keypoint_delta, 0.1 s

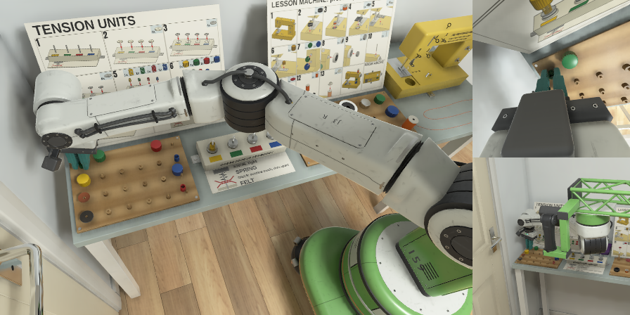R -289 681 404, -10 99 -1, 99 10 9, 12. Base. Camera 704, 10 83 54, 99 -12 0

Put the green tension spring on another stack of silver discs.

R501492500505501500496501499 B500500500
